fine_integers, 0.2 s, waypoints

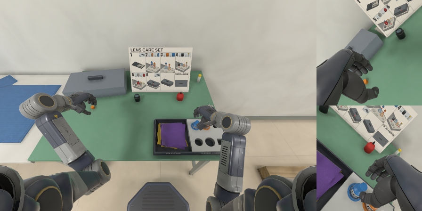R 450 -211 941, 12 6 -99, 97 20 13, 37, tips 15 21 125, 21 73 125, 4 73 125, -13 74 122, -27 75 109. L 484 339 1003, 14 -2 -99, -98 17 -14, 40, tips 15 -19 124, 21 -74 125, 4 -74 125, -12 -75 122, -28 -77 109. Base. Head 0 52. Camera 108 0 1498, 62 0 -78, 0 -100 0
45049,-21145,94115,19373,23918,1919,3731,1527,2065,12466,2119,7300,12517,381,7293,12511,-1275,7378,12206,-2741,7547,10931,48401,33890,100313,-19598,23326,-1602,3970,1466,-1943,12414,2085,-7394,12528,373,-7432,12538,-1219,-7534,12166,-2775,-7699,10938,0,0,0,1,9003

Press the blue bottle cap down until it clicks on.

44892,-21861,94827,18978,23244,4061,3770,1523,2054,12493,2115,7328,12512,381,7277,12497,-1272,7384,12202,-2711,7523,10928,48467,33967,100254,-19602,23329,-1608,3941,1488,-1978,12421,2085,-7411,12527,370,-7426,12542,-1225,-7601,12164,-2766,-7765,10940,-62,-29,-1,17,8982
